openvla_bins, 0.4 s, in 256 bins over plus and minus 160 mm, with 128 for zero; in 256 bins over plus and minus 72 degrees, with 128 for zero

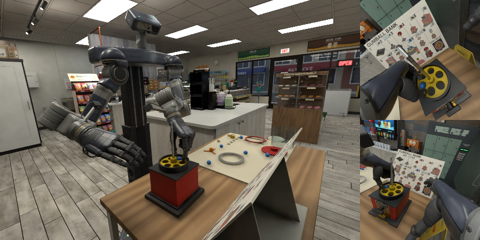R -160 121 506, 50 75 43, 77 -16 -62, 96, tips 15 -33 110, 21 126 110, 4 127 112, -12 127 108, -30 122 87. L -2 130 606, -6 99 13, -70 -14 70, 16, tips 15 -25 125, 15 -68 126, 6 -44 65, -10 -41 58, -22 -41 53. Base. Camera 1314, -4 -97 -22

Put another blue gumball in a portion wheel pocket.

128 128 128 128 128 128 255 128 128 128 128 128 128 128 128 128 128 128 128 128 128 128 129 111 126 128 128 128 44 128 128 128 128 128 128 128 127 133 128 128 129 128 128 129 128 128 128
